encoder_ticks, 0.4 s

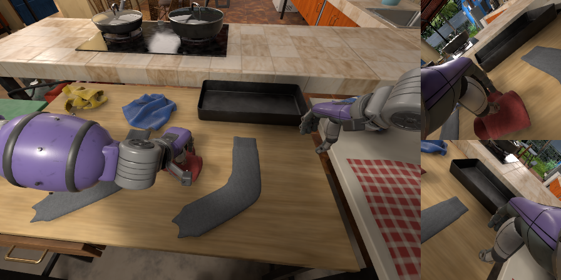R joints 120 76 -102 125 -121 55 -132, 479 -259 952, 0 0 -100, 98 19 0, 50, tips 15 15 124, 21 79 125, 4 80 125, -13 80 122. L joints 110 44 -114 127 13 -65 95, 484 70 880, 24 -6 -97, -94 25 -25, 22, tips 15 -29 125, 21 -66 126, 4 -65 125, -13 -66 121. Torso joints 425. Base. Head 0 49. Camera 167 0 1304, 66 0 -75, 0 -100 0
3412,2913,887,3465,668,2671,549,50,15,15,124,21,79,125,4,80,125,-13,80,122,3295,2548,756,3492,2191,1306,3130,22,15,-29,125,21,-66,126,4,-65,125,-13,-66,121,425,0,0,2048,2049,2602

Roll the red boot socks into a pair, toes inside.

3412,2913,887,3465,668,2671,549,50,15,14,124,21,79,125,4,80,125,-13,81,122,3272,2562,752,3512,2148,1291,3146,52,15,-12,125,21,-82,126,4,-82,125,-13,-83,121,425,0,0,2048,2050,2602
